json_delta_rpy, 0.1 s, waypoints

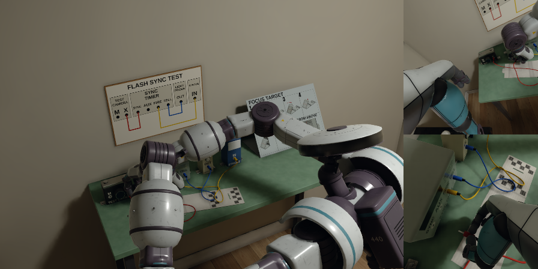R 855 156 37, 46 33 -82, -39 -76 -52, 0, tips 26 43 133, 28 68 135, 9 56 78. L 592 424 325, 0 0 -100, -100 0 0, 119, tips 22 14 152, 30 -130 154, 6 -130 154. Base. Camera -294 1024 1162, 62 -61 -50, -72 -69 -6

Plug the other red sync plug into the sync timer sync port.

{"right": {"position": {"x": 34.8, "y": -14.6, "z": 0.3}, "rotation": {"roll": -0.6, "pitch": -1.0, "yaw": 6.2}, "thumb": {"thumb_x": 1.8, "thumb_y": 8.2, "thumb_z": -3.8}, "index": {"index_x": 1.1, "index_y": -7.4, "index_z": -4.6}, "middle": {"middle_x": 0.0, "middle_y": 0.0, "middle_z": 0.2}}, "left": {"position": {"x": 0.0, "y": -0.1, "z": 0.0}}, "base": {"forward": -0.6, "left": 0.4, "turn_left": 0.0}}
